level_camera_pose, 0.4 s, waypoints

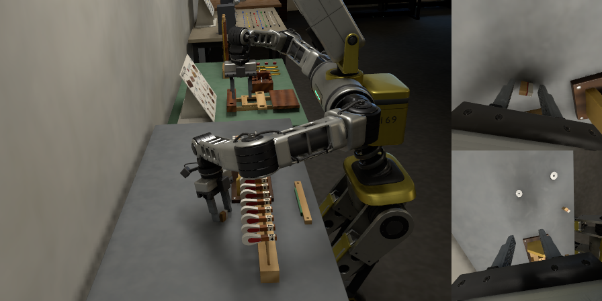R 27 520 1530, 0 100 0, 100 0 -1, 48. L -53 719 1079, 16 98 -13, 60 0 80, 48. Base. Camera 1522, -3 43 90, 100 6 0
R507630632500600500600500499048 L487680520516598487560500580048 B500500500

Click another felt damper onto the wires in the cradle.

R507630632500600500600500498048 L487681520
